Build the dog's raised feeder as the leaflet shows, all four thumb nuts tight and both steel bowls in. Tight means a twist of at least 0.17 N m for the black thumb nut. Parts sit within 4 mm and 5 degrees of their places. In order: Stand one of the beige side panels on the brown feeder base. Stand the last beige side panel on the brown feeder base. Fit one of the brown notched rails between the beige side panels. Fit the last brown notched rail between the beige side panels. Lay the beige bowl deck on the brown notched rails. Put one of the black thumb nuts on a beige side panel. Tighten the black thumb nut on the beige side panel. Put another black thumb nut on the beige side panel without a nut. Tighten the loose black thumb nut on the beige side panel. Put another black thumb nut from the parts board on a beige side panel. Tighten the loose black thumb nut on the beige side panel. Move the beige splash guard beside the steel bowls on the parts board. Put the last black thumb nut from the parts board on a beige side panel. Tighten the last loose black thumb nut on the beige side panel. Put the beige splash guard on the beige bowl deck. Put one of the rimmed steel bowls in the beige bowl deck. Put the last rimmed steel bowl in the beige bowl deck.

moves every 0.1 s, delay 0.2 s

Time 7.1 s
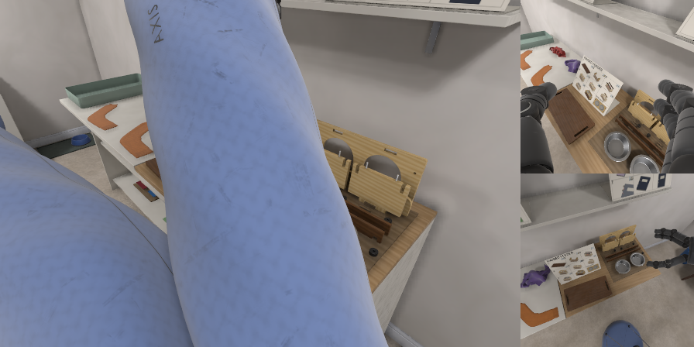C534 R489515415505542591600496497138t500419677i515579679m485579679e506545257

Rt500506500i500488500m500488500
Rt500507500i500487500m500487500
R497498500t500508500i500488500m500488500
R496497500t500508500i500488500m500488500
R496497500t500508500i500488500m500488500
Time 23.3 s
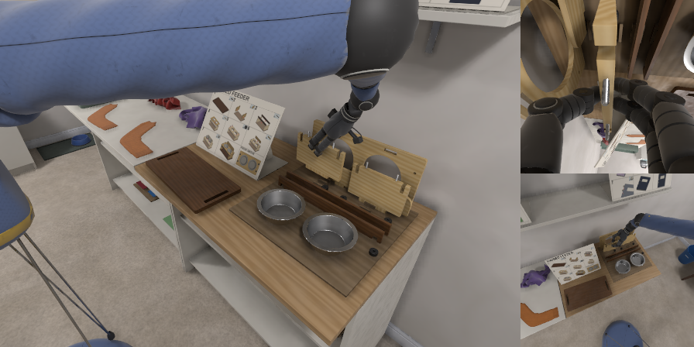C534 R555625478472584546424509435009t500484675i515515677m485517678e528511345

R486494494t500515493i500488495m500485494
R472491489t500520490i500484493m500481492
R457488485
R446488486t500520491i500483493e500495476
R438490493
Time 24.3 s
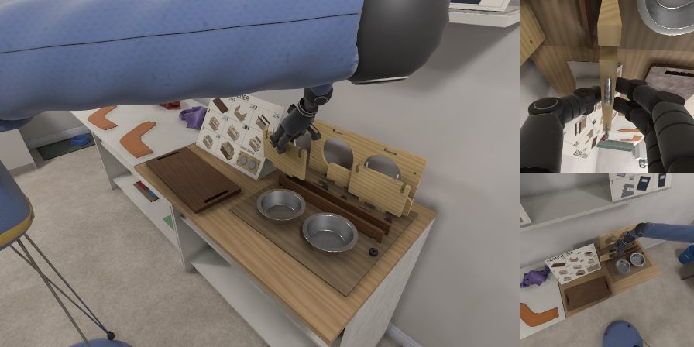C534 R519620474473585545422508438008t500485675i515515677m485516677e529509331

R437497520492517503500e497496540
R438498521493517502500e496496543
R439498523494518502500e493497550
R439499524495518502500e490498555
R440499526496518501500e487497558
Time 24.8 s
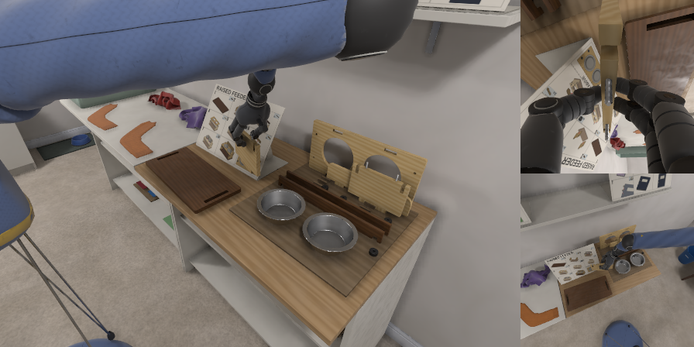C534 R487620484482589541407498463008t500485675i515515677m485516677e527506349

R439500527496518501500e483498563
R440501527497519501500e478499566
R440500528498520501500e474500567
R441501528499520501500e468500569
R442500529499521501500e464499568
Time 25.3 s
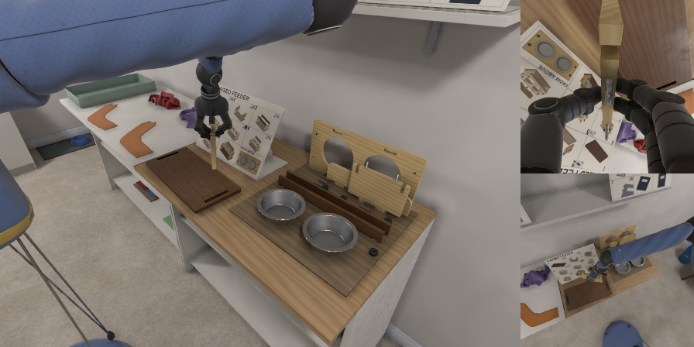C534 R456621498493592538400494496008t500485675i515515677m485516677e519504381

R443502529500522501500e459503568
R444502529502523500500e455505566
R446502529504525500500e451505563
R448501528505527501500e447507560
R454501525507528502500e448508553
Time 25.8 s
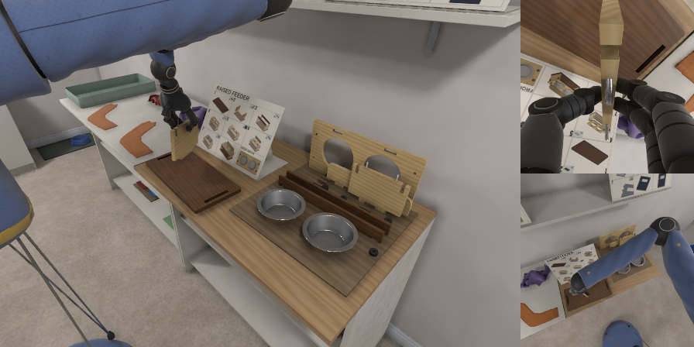C534 R426623513506592538407492535008t500485675i515515677m485516677e499504417

R462502520509528502500m500481491e453510544
R475508513509524502500e459503534
R484515508507518501500e465498526
R492519504504511501500e477503517
R496521501e491511508
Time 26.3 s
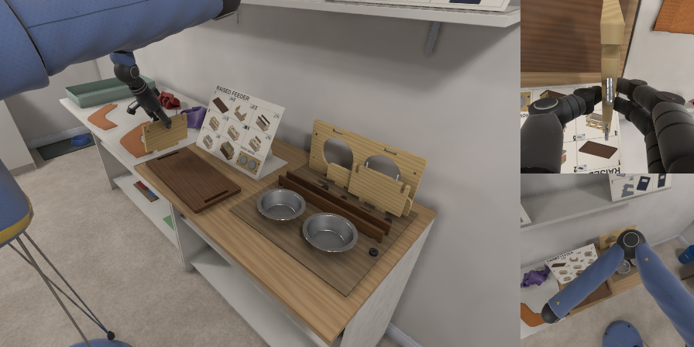C534 R405626525522588542433483573008t500485675i515515677m485516677e473506443

R500515499501501500500
hold
R499498499
hold
hold
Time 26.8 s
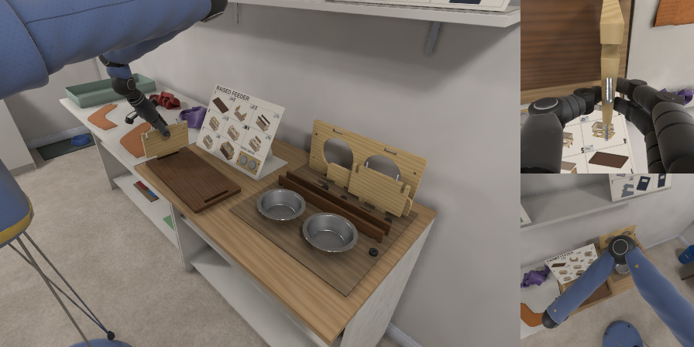C534 R404634527526587543441479578008t500485675i515515677m485516677e467508448

hold
hold
hold
R499499499
hold
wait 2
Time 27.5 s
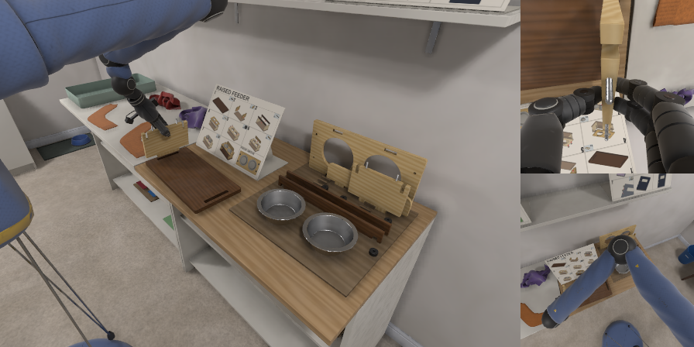C534 R404634527526587543441479578008t500485675i515515677m485516677e467508448

R499501501500499500500
R499504501501498501500
R499505501501498501500
R498503500501498501500
R497502500
R498502500
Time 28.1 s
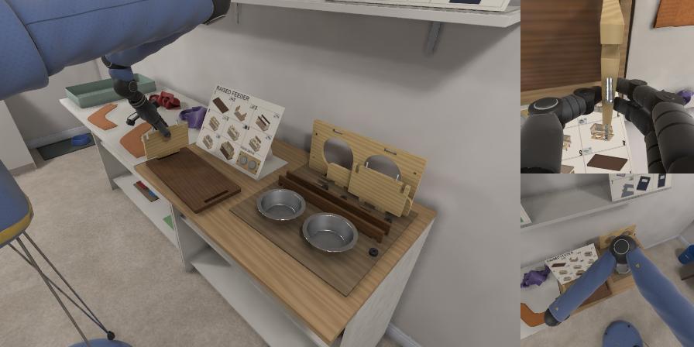C534 R404636527524586544440478577008t500485675i515515677m485516677e469510447

R498502500
R499501499
R499500498
hold
R497498501497500498500
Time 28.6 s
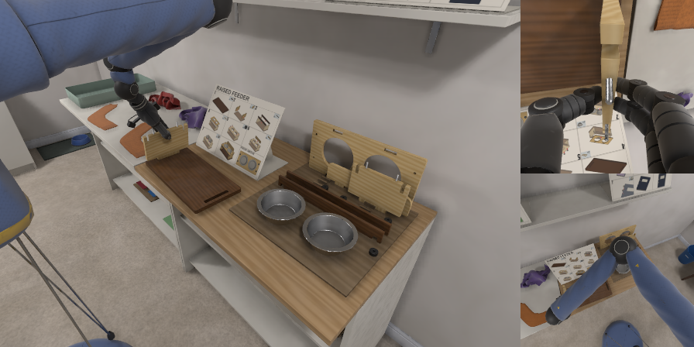C534 R404638527524586544439478576008t500485675i515515677m485516677e469511447

R495497505495500496500
R492497507493500494500
R491498508492500493500
R491498508492500493500e464493520
R492499507493500493500e464489518
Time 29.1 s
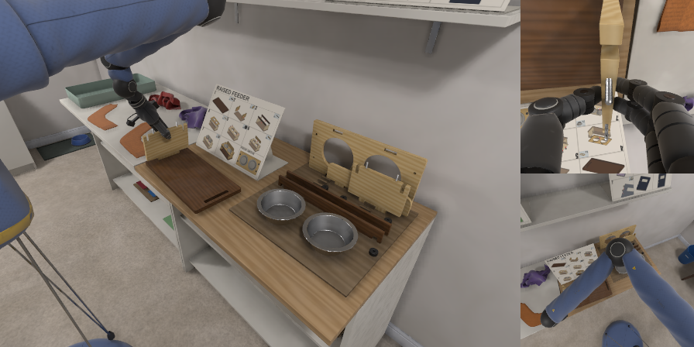C534 R402638528527588539438485577008t500485675i515515677m485516677e463511451

R494499505e471487513
R497500502e483491507
R499499500500500499500
hold
hold
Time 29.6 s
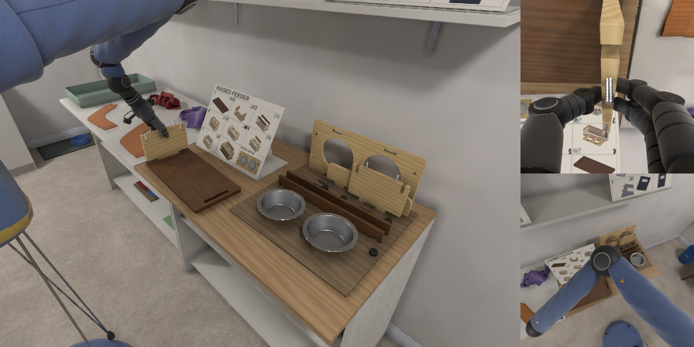C534 R400638532535588531437498578008t500485675i515515677m485516677e448505458

R499499499
R498500499499500500500
R498501499
R499502500
R499502500
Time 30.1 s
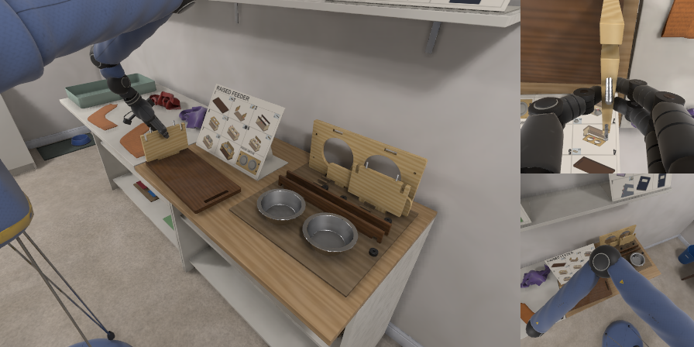C534 R400639531535589530437499578008t500485675i515515677m485516677e448505459

R499501499
R499501499
R499502499t500514494i500487495m500485494
Rt500505498i500495498m500495498
Rt500499500i500501500m500501500
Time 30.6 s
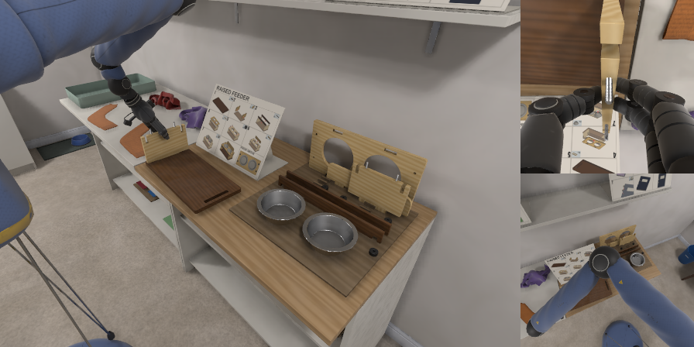C534 R400641531535589530437499578008t500485675i515515677m485516677e447506459

Rt500498500i500502500m500502500
Rt500497500i500503500m500503500
Rt500496500i500504500m500504500
Rt500490500i500509500m500509500
Rt500491501i500509501
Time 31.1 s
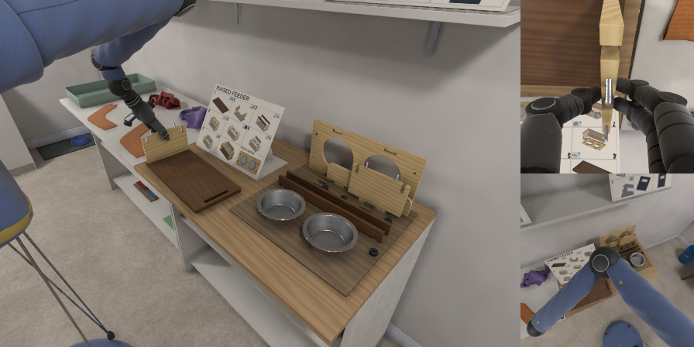C534 R400641531535589530437499578014t500481675i515518677m485519677e447507459

Rm500506501
Rt500497501
hold
hold
R497486498
R496472495t500496500i500504500m500503500
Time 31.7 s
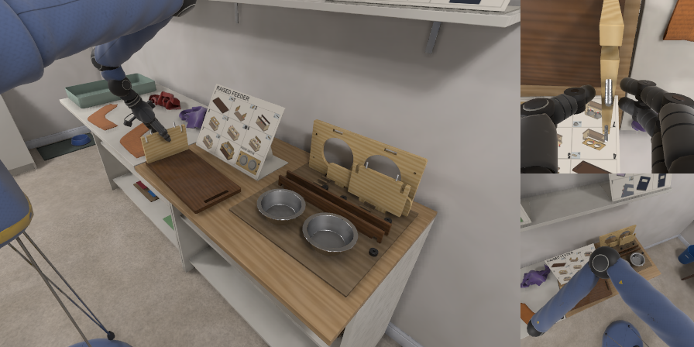C534 R400641531535589530437499578033t500472677i515527678m485527678e447507459

R503461490499497500500e512471489
R514459486499493500500t500497500i500503500
R531462482498489500500
R546468478497486501500
R555475476497486501500e561478452
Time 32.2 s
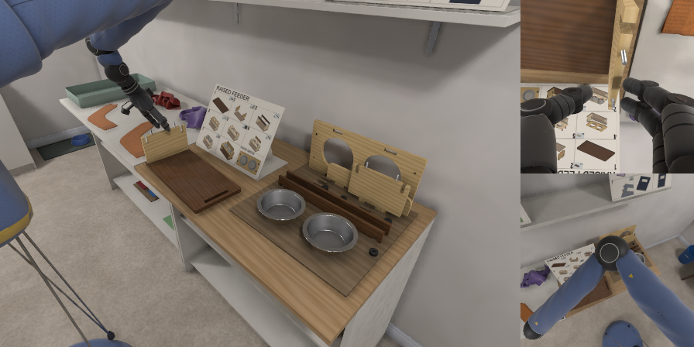C534 R403625527533589532432499573040t500468677i515530678m485530678e453495454

R557480475497486500500e559483449
R556484475498487500500e557488446
R556486476499487500500e556493442
R556489475499488500500e553498440
R556490475499489499500e549500439
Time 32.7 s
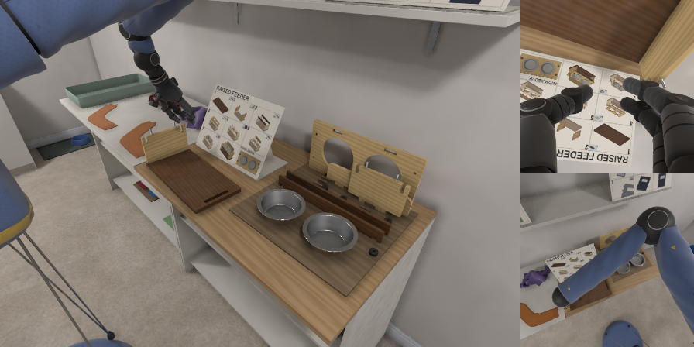C534 R432614515524590535416502554040t500468677i515530678m485530678e482484429

R557492475500489499500e545502437
R557494475500489499500e542503434
R557494475501490499500e538506433
R556494475501490499500e534509433
R556496475501490498500e530512434
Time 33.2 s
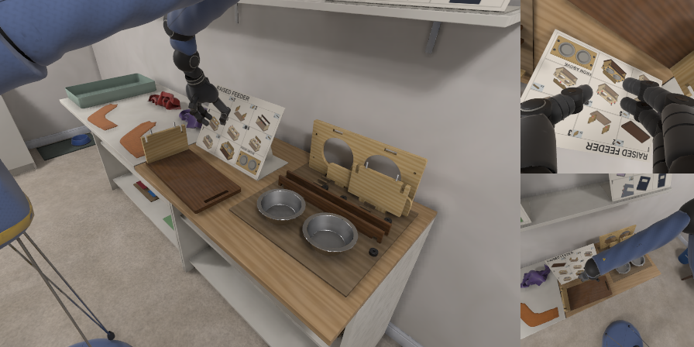C534 R463611502518590540406503535040t500468677i515530678m485530678e507483397

R557497475502491498500e525513436
R557497475502491498500e521513437
R556497475502491498500e518514438
R556498475502491498500e514515441
R557498475502491497500e511516444
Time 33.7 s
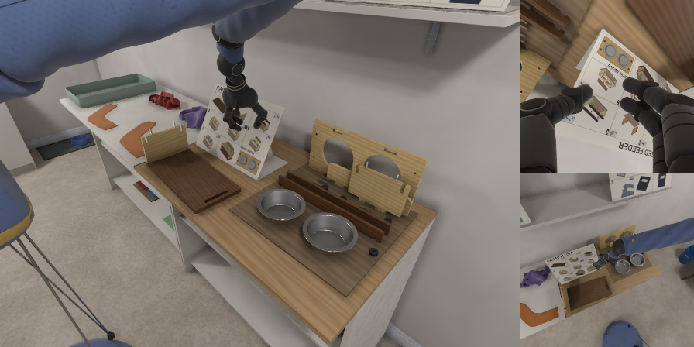C534 R493609489513589545402505518040t500468677i515530678m485530678e521487363

R557499475502491497500e510522444
R557499476503491497500e510537444
R557500475503491496500e508542445
R557501474503491496500e503529453
R556499475503491495500e500517462
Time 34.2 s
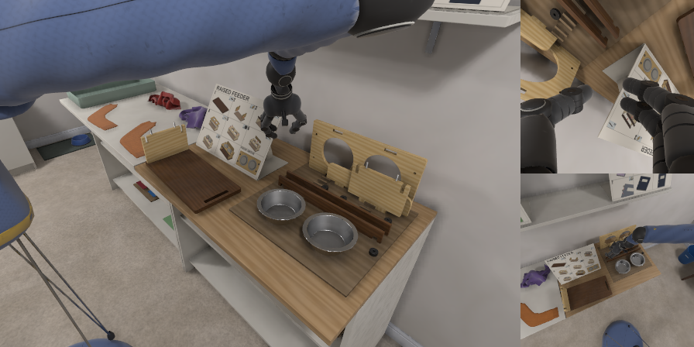C534 R524609476509586550400509501040t500468677i515530678m485530678e527497333

R556500475503491495500e499514468
R557500475504491495500e498511471
R557501474504491494500e497509474
R556500475504491494500e498511480
R556500475504491493500e498509483
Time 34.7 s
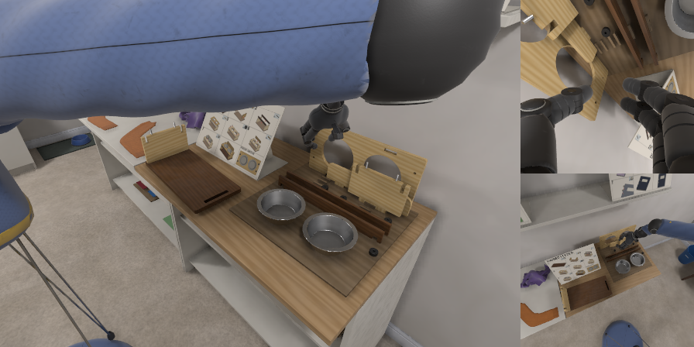C534 R555610462506583556403518485040t500468677i515530678m485530678e527507312

R557500475505491492500e498508486
R557500475505490492500e499509490
R557500474505489490500e500510494
R554502476506489489500e501509499
R540516483505491490500e502513505
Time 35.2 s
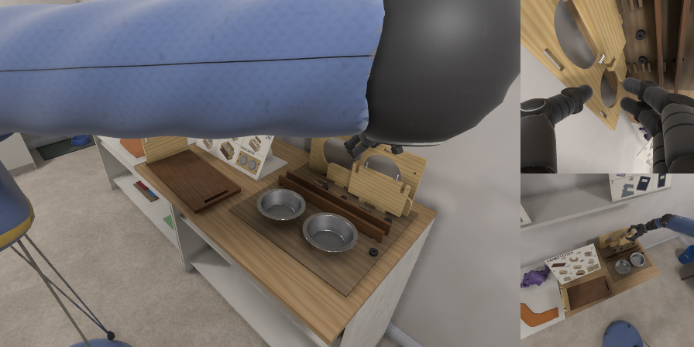C534 R586611449505577563410531469040t500468677i515530678m485530678e526511303

R524529492504494492500e503515510
R508532500502497495500e503520510
R498523503e503519506
R494512503e502513505
R496503500e501507505
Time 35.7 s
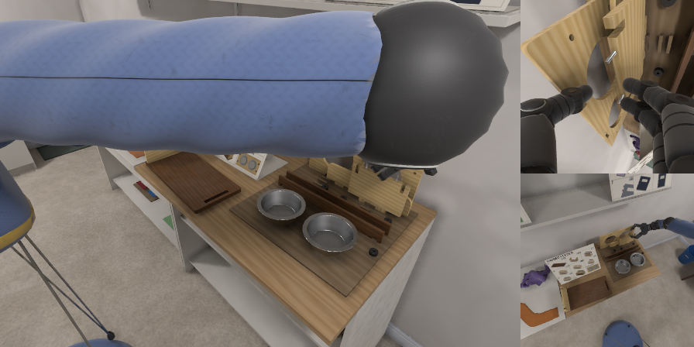C534 R602623444506572569420545460040t500468677i515530678m485530678e527517305

hold
hold
hold
hold
hold
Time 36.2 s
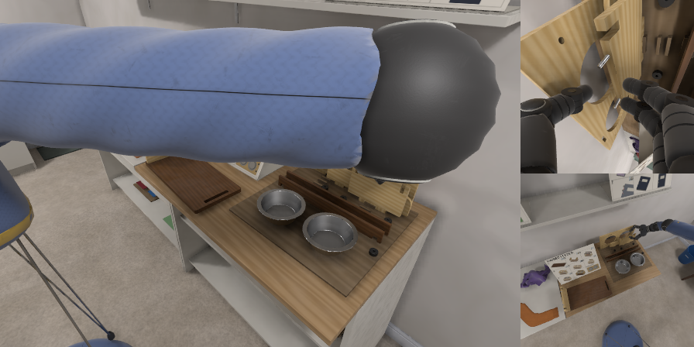C534 R601625444507572569420545461040t500468677i515530678m485530678e527520305

R498497500
hold
R498497500
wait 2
R497507502
R495518504
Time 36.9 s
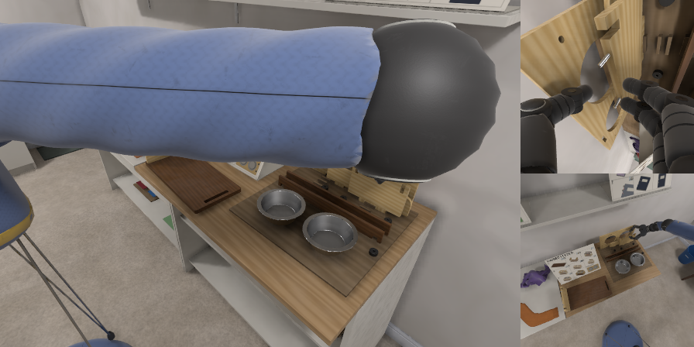C534 R601625444507572569420545461040t500468677i515530678m485530678e527520305

R494526506
R495527507
R494523506501500500500
R494517504
R496508501
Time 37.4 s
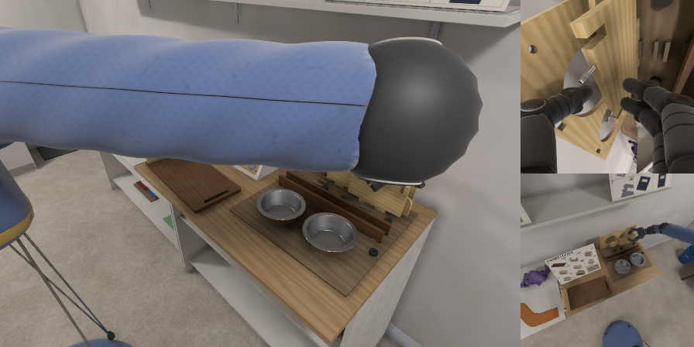C534 R599635447507572569420545461040t500468677i515530678m485530678e528524309

hold
hold
Rt500504500i500496500m500495500
Rt500505500i500495500m500494500
Rt500505500i500495500
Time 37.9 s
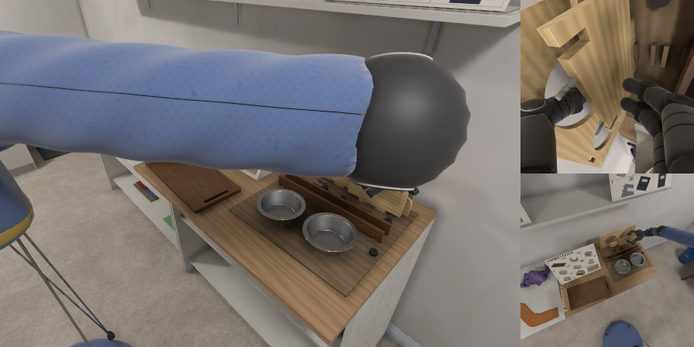C534 R598640448507572569420545461040t500468677i515530678m485530678e528527310

Rt500505500i500495500m500494500
Rt500505500i500495500m500494500
Rt500505500i500495500m500494500
Rt500505500i500495500m500494500
Rt500501500i500495500m500499500
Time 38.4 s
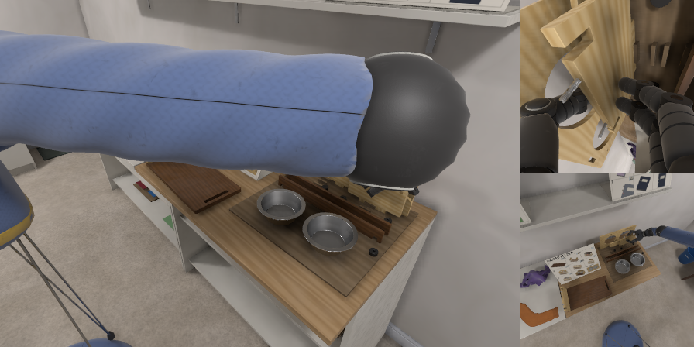C534 R598641448507572569420545461025t500475677i515524678m485522678e528527311

Rt500499500i500495500
Rt500501500i500499500m500497499
Rt500507498i500497499m500494498
Rt500513496i500494497m500490497
Rt500514495i500491496m500489496
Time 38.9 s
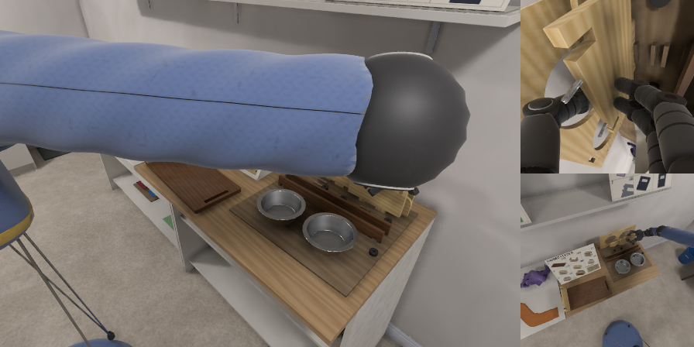C534 R598641448506572569420545461020t500477677i515519679m485520679e528527311

R499498500500500500500i500490496m500488496
R498496499497498503500m500487496
R497494498494495506500
R496491497492493508500
R495489497491492508500
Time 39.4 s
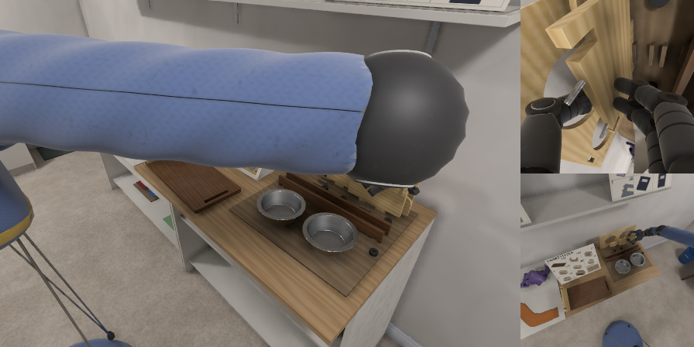C534 R598640448504573568419542459014t500482676i515518677m485519678e528526312

R494487496490492509500e504495538
R494482495491492509500e501492540
R492475494492493508500e500489535
R491467493493494507500e500488528
R488470490495496505500
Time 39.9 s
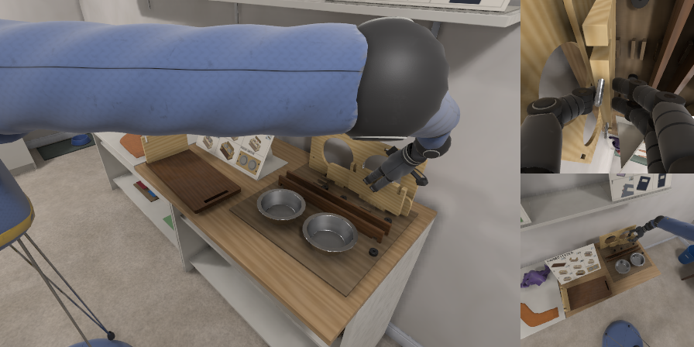C534 R596637445483582555421522443010t500483675i515515677m485516678e529521326

R488475490496497503500
R492484493
R495492498
hold
hold
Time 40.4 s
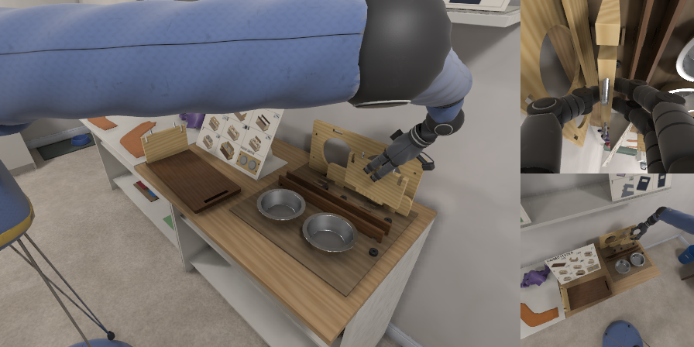C534 R591625441474584548424512437010t500483675i515515677m485515678e529514328

hold
hold
hold
hold
R486493501t500516493i500489496m500485493
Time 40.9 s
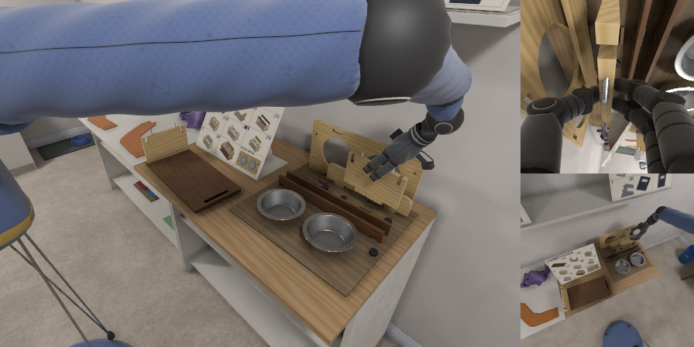C534 R591624441474584547424512436010t500483675i515515677m485515678e529513329

R471488503t500521490i500485494m500481491
R456483504
R445482505500501501500i500484494
R439484506498505502500t500520491m500481492
R436488507495510502500
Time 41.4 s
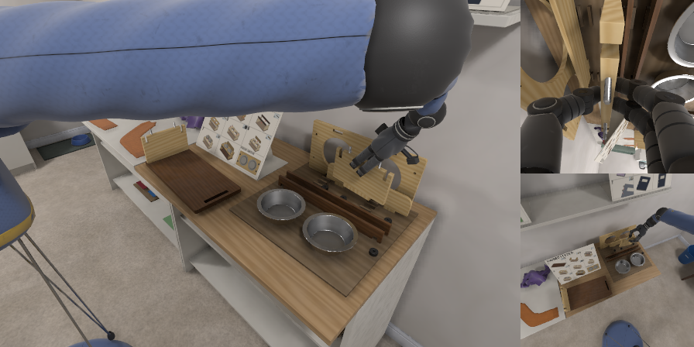C534 R578620442474584547424512437008t500484675i515515677m485515677e529512320

R434490508492517503500e497498483
R433491508491522504500e498498488
R434492507491525505500e499500494
R435494507492525504500
R434497507494525503500
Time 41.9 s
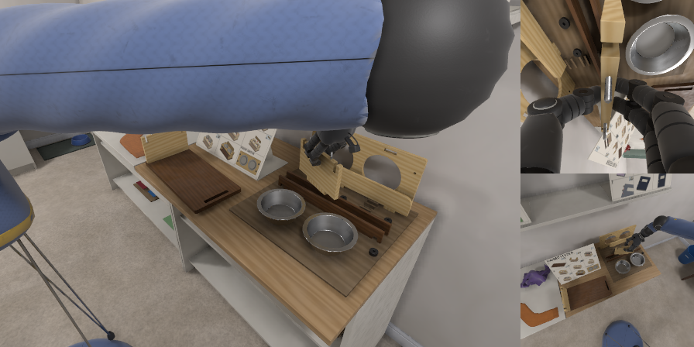C534 R545616446483589543408502460008t500484675i515514677m485515678e527511307

R434498507495526503500e502499510
R433499507497526503500e502495518
R433500508498527502500e503493527
R435503506499527502500
R437503507501527502500
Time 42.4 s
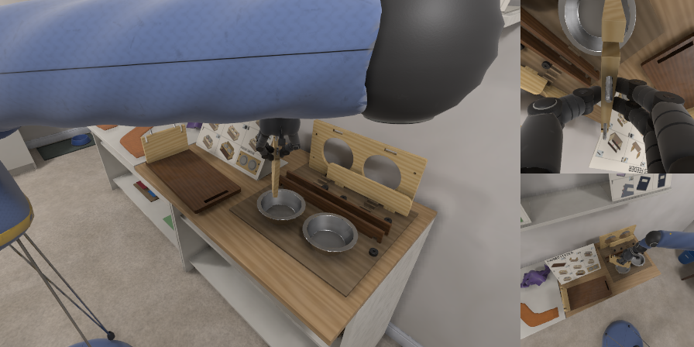C534 R511615450499592539400496507008t500484675i515514677m485515678e527510311

R441506505503526503500e502499542
R446506505504526503500e500497549
R450508504505526502500e499498553
R455510504507525502500e497501554
R461512504508523502500
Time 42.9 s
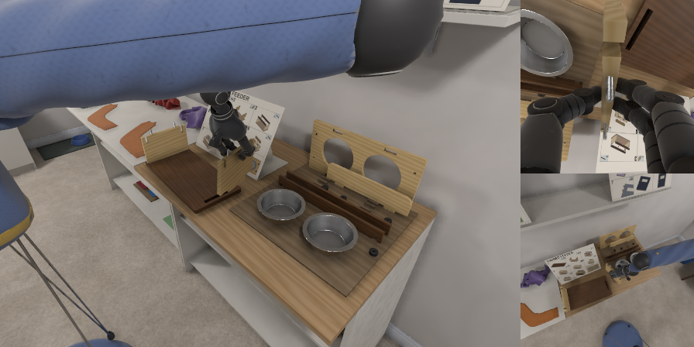C534 R481619453515591540416491553008t500484675i515515677m485515678e529508333

R470518502507518502500
R479523501505513502500
R489524500502507501500
R495520499
R498511499e501508500
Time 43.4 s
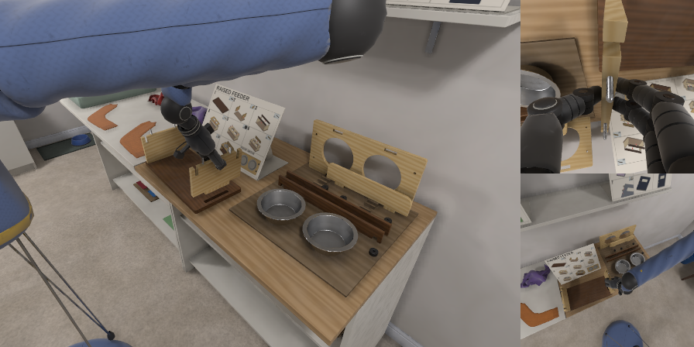C534 R466629455526586543438481576008t500484675i515515677m485515678e526511360

hold
hold
hold
hold
R499498499501501500500
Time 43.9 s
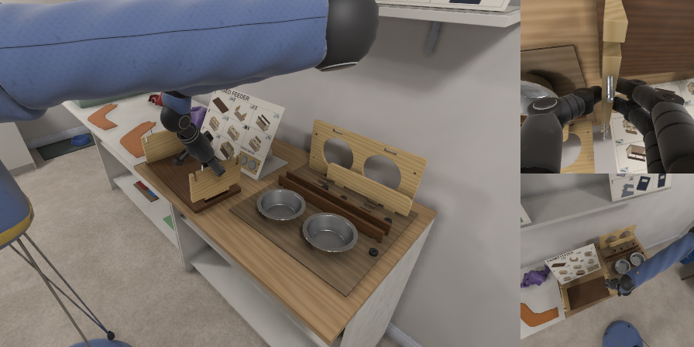C534 R465634455527587542438482576008t500484675i515515677m485515678e526514364

hold
hold
R498501500500498501500
R499504501501497502500
R500505500501498502500
R500503500501498502500
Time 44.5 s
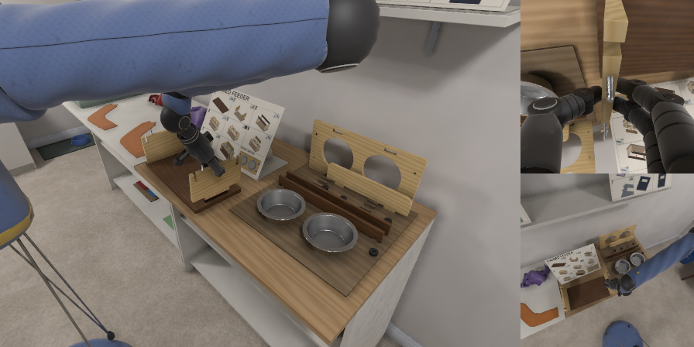C534 R465634455526586543438481576008t500484675i515515677m485515678e526515363

R498502500
R498502500
R498502500501500500500
R499501499
Rt500519491i500484493m500480491
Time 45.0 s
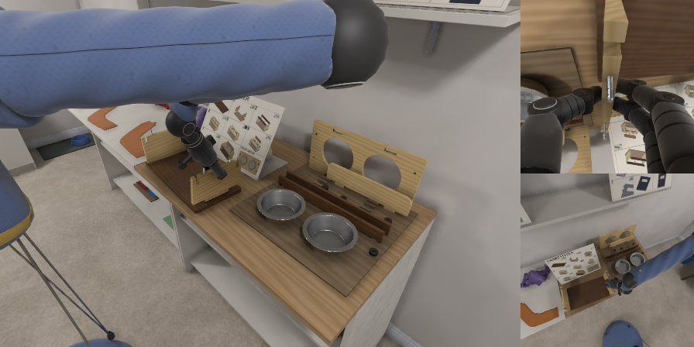C534 R466637456523587545437478574008t500484675i515514677m485515678e527519357

hold
R496498501497500498500
R494498504495500496500
R492497508493500494500
R492497508492500493500
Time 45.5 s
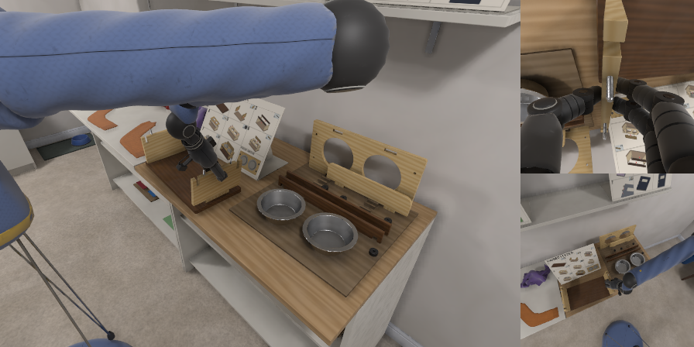C534 R466638455523587544436479574008t500484675i515514677m485514677e527519359

R491497509492500493500
R492499507493501493500
R494499505495501495500
R496500502
R498499500499500499500
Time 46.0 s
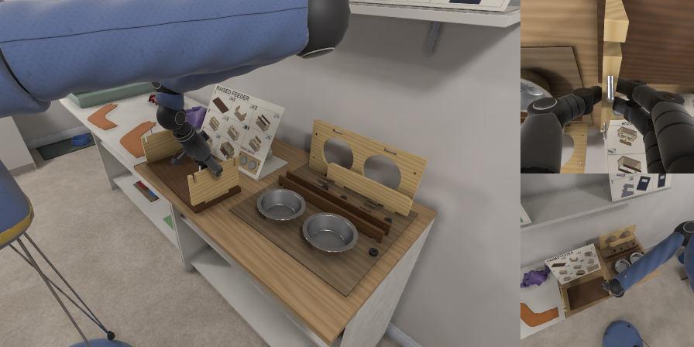C534 R462638459533588533435496576008t500484675i515514677m485514677e519513384

hold
hold
hold
R498499500e501500498
R498501500e501500498
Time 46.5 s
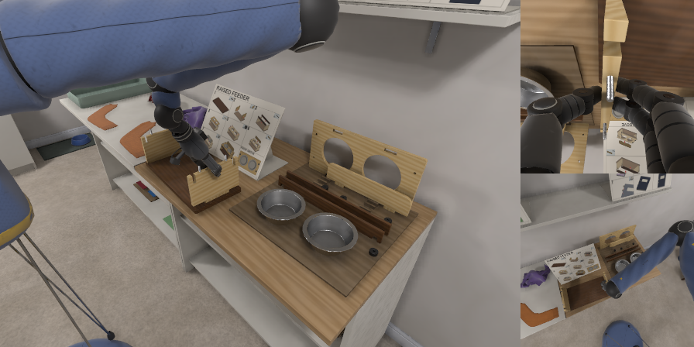C534 R462638460535588531435499576008t500484675i515514677m485514677e517512389

R498501500
R498501500
R498501500
R498501500
R498501499
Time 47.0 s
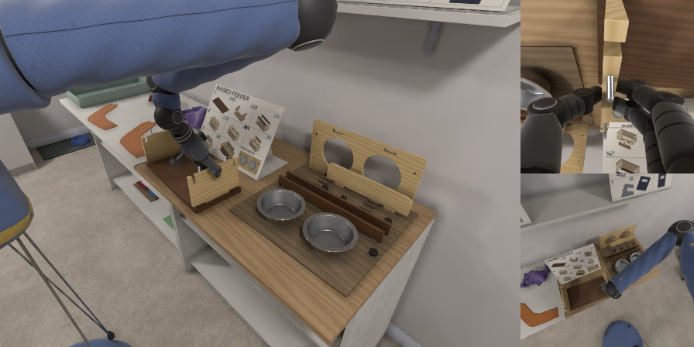C534 R462639460535588531435499576008t500484675i515514677m485514677e517512390

R498501499t500514494i500488495m500485493
Rt500505498i500496498m500495498
R498500500t500499500i500501500m500501500
Rt500498500i500502500m500502500
Rt500497500i500503500m500503500
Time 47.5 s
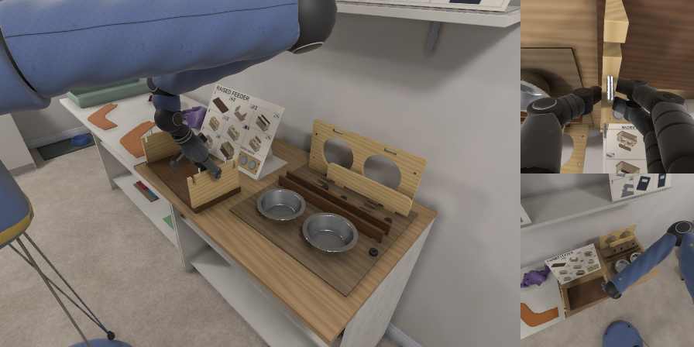C534 R462640460535588531435499576009t500483675i515515677m485515678e517513390

Rt500496500i500504500m500504500
Rt500489500i500510500m500510500
Rt500491501i500509501
Rt500494501m500507500
hold
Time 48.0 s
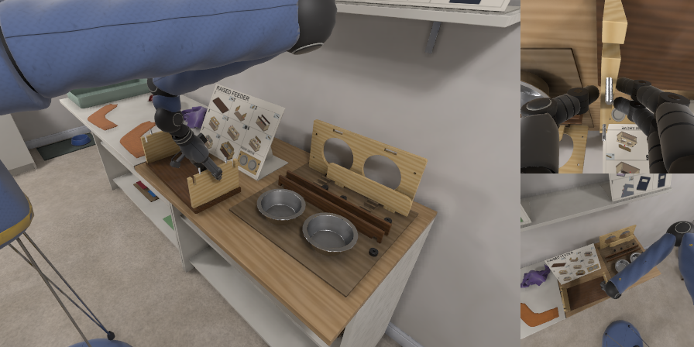C534 R462641460535588531435499576025t500475675i515522677m485522678e517514390

Ri500502500
Ri500501500
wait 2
R496485498e500485497
R495472495499499500500t500504500i500496500m500496500e496463499
R501463493497495499500i500495500e499457488
